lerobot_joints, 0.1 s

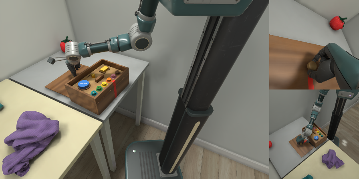R joints 5 15 -4 77 -19 -66 71, 485 -338 32, -1 0 -100, 50 -86 0, 12, tips 15 27 124, 15 63 126, 7 44 71, -10 40 64, -21 40 57. Torso joints 902. Base. Camera 190 375 550, -8 -74 -67, -100 8 3
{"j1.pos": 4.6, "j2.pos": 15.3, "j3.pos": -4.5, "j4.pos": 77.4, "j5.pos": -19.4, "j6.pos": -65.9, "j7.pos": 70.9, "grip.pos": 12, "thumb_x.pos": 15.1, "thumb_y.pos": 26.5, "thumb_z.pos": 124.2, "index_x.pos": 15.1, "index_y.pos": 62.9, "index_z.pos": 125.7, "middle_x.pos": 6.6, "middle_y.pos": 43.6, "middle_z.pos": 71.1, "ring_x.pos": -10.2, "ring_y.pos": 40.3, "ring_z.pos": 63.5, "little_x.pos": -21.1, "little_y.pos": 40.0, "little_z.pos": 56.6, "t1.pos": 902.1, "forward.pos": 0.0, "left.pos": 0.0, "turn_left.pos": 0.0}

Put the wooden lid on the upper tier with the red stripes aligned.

{"j1.pos": 3.7, "j2.pos": 16.1, "j3.pos": -3.8, "j4.pos": 83.4, "j5.pos": -18.0, "j6.pos": -70.4, "j7.pos": 68.6, "grip.pos": 0, "thumb_x.pos": 17.0, "thumb_y.pos": 46.1, "thumb_z.pos": 118.2, "index_x.pos": 18.0, "index_y.pos": 44.5, "index_z.pos": 119.5, "middle_x.pos": 6.5, "middle_y.pos": 43.6, "middle_z.pos": 68.9, "ring_x.pos": -10.2, "ring_y.pos": 40.3, "ring_z.pos": 61.2, "little_x.pos": -20.7, "little_y.pos": 39.9, "little_z.pos": 54.7, "t1.pos": 902.2, "forward.pos": 0.0, "left.pos": 0.0, "turn_left.pos": 0.0}
